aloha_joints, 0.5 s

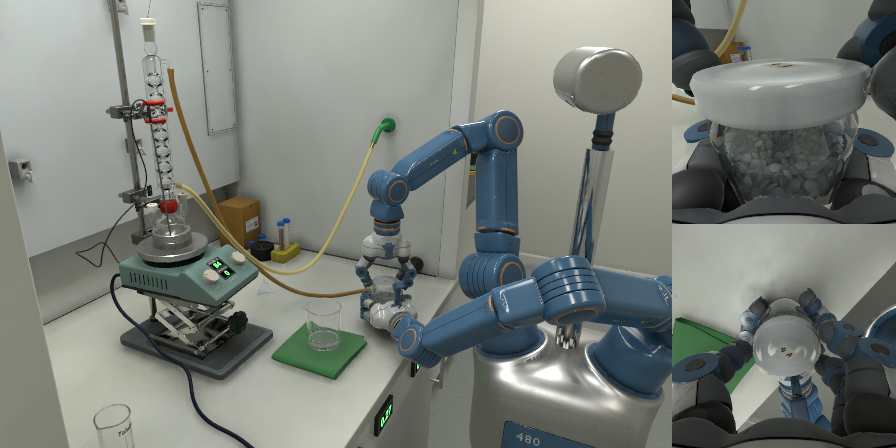R joints 26 -32 -15 133 155 -67 28, 136 -394 119, 0 0 -100, -50 87 0, 59, tips 0 -41 115, 25 39 117, -14 43 118. L joints -38 77 27 90 73 51 -54, 118 -410 49, -72 -70 -4, -70 72 0, 41, tips 0 36 115, 15 -27 117, -15 -28 117. Torso joints 92. Camera 1144 0 637, -84 -43 -34, -46 89 0
[-0.663, 1.336, 0.463, 1.576, 1.276, 0.896, -0.945, 0.36, 0.000, 0.036, 0.115, 0.015, -0.027, 0.117, -0.015, -0.028, 0.117, 0.462, -0.558, -0.259, 2.318, 2.706, -1.169, 0.480, 0.52, 0.000, -0.041, 0.115, 0.025, 0.039, 0.117, -0.014, 0.043, 0.118, 0.092]

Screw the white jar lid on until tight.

[-0.662, 1.336, 0.465, 1.580, 1.280, 0.892, -0.950, 0.88, 0.000, 0.065, 0.115, 0.015, -0.058, 0.117, -0.015, -0.057, 0.117, 0.451, -0.593, -0.197, 2.194, 2.742, -1.338, 0.478, 0.79, 0.000, -0.057, 0.116, 0.017, 0.056, 0.117, -0.015, 0.056, 0.117, 0.092]
